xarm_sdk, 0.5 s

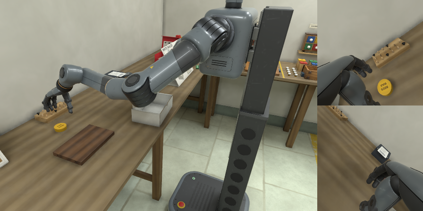R 482 -294 911, 0 0 -100, 98 21 0, 43, tips 17 17 124, 26 76 125, 6 77 125, -15 78 121. L 691 378 908, 2 -1 -100, -99 -14 -2, 80, tips 17 1 124, 28 -95 125, 6 -95 125, -17 -95 121. Base. Camera -98 951 1395, 39 -79 -47, -89 -45 2
right.set_servo_cartesian([481.5, -294.3, 911.5, -179.8, 0.0, 101.9])
right.set_gripper_position(385)
right.move_thumb(17.1, 16.8, 123.9)
right.move_index(26.2, 76.4, 124.7)
right.move_middle(5.6, 77.1, 124.5)
right.move_ring(-15.3, 77.7, 120.8)
left.set_servo_cartesian([691.1, 378.1, 907.6, -178.9, -0.8, -82.1])
left.set_gripper_position(706)
left.move_thumb(17.1, 1.4, 123.7)
left.move_index(27.9, -94.6, 124.9)
left.move_middle(5.6, -94.9, 124.8)
left.move_ring(-16.9, -94.5, 120.6)
base.move(0.0, 0.0, 0.0)

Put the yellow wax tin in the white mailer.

right.set_servo_cartesian([479.9, -293.8, 912.7, -180.0, 0.0, 101.9])
right.set_gripper_position(383)
right.move_thumb(17.0, 16.8, 123.9)
right.move_index(26.3, 77.1, 123.9)
right.move_middle(5.6, 77.3, 124.4)
right.move_ring(-15.0, 78.0, 120.9)
left.set_servo_cartesian([688.2, 379.3, 909.9, -178.8, -0.8, -82.1])
left.set_gripper_position(705)
left.move_thumb(17.2, 1.4, 123.7)
left.move_index(27.6, -94.8, 124.8)
left.move_middle(5.6, -95.0, 124.8)
left.move_ring(-16.5, -94.7, 120.6)
base.move(33.0, -0.3, -1.3)
